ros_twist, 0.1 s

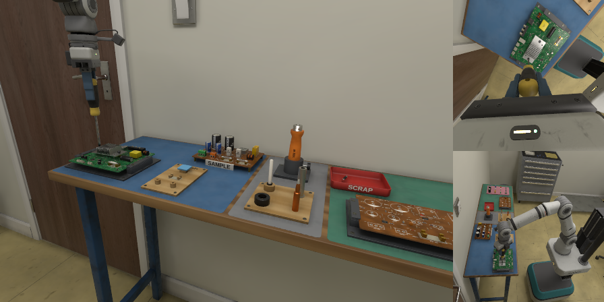R 605 103 196, 0 1 -100, -86 -51 -1, 31. Base. Camera 11 -457 294, 91 26 -33, 28 -96 2

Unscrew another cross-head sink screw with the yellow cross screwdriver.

twist: {linear: {x: 0.000, y: 0.000, z: 0.000}, angular: {x: 0.00, y: 0.00, z: 0.00}}
gripper: {position: 0.022}
cmd_vel: {linear: {x: 0.000, y: 0.000}, angular: {z: 0.00}}
